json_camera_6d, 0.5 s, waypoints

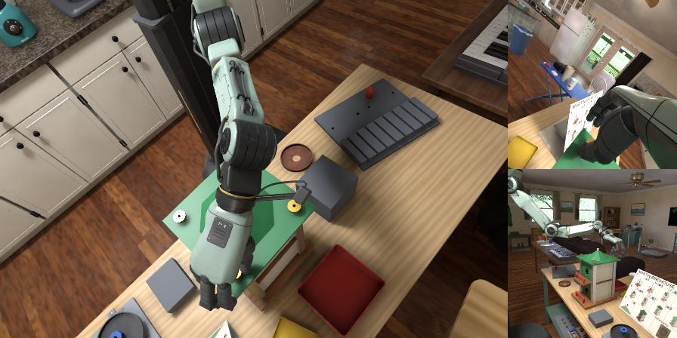R -36 208 552, 6 69 72, -48 66 -59, 44, tips 21 20 149, 30 84 150, 8 83 150, -13 48 79. Base. Camera 915, -18 -50 -85
{"arm": {"position": [-0.036, 0.208, 0.552], "rotation": [0.878, 0.308, -0.367, -0.475, 0.656, -0.587], "gripper": 0.044, "thumb": [0.021, 0.020, 0.149], "index": [0.030, 0.084, 0.150], "middle": [0.008, 0.083, 0.150], "ring": [-0.013, 0.048, 0.079]}, "base": [0.000, 0.000, 0.000]}

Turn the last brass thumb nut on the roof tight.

{"arm": {"position": [-0.063, 0.225, 0.546], "rotation": [0.877, 0.308, -0.369, -0.477, 0.652, -0.589], "gripper": 0.032, "thumb": [0.021, 0.033, 0.148], "index": [0.031, 0.084, 0.150], "middle": [0.008, 0.083, 0.150], "ring": [-0.013, 0.049, 0.079]}, "base": [0.000, 0.000, 0.000]}
